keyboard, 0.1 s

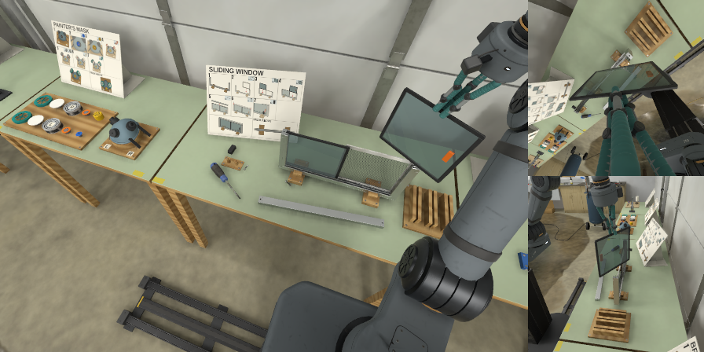R 450 430 505, -11 98 18, 89 17 -41, 11. Base. Camera 880, 0 82 57, 100 0 0

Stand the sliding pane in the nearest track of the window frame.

> a8 f1 w3 q4 x10
